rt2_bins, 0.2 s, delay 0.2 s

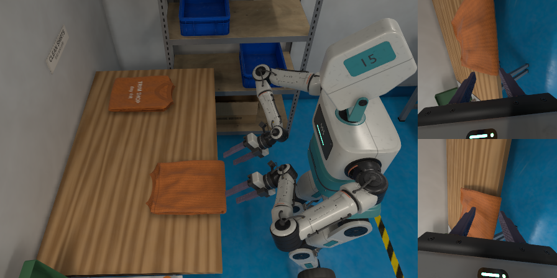R 465 -116 844, 77 0 -63, -63 0 -77, 65. L 465 86 844, 78 0 -63, -63 0 -78, 65. Base. Camera 554 798 2071, 1 -64 -76, -100 1 -2

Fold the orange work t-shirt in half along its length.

0 123 128 113 128 99 128 118 123 129 113 128 100 128 118 128 128 128
